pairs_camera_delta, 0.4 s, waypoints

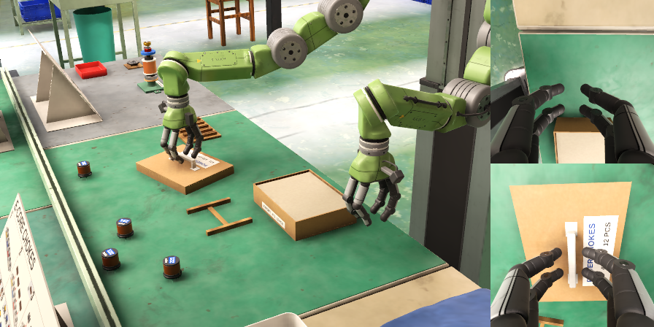R -176 -25 1770, 4 90 43, 73 -32 61, 30, tips 18 -23 147, 18 23 146, -18 23 146, -18 -23 146. L 269 108 1339, 5 90 43, -91 21 -35, 24, tips 19 20 146, 18 -20 147, -18 -20 146, -18 20 146. Base. Camera 779, -5 -90 -43

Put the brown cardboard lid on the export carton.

R: position x=+0 y=+0 z=+0 grip=-10 thumb thumb_x=+0 thumb_y=+7 thumb_z=+0 index index_x=+0 index_y=-4 index_z=+0 middle middle_x=+0 middle_y=-6 middle_z=+0 ring ring_x=+0 ring_y=+4 ring_z=+0 | L: position x=+0 y=+0 z=+0 grip=-1 thumb thumb_x=+0 thumb_y=+0 thumb_z=+0 index index_x=+0 index_y=+1 index_z=+0 middle middle_x=+0 middle_y=+0 middle_z=-1 ring ring_x=+0 ring_y=+0 ring_z=+0 | base forward=+0 left=+0 turn_left=+0.0
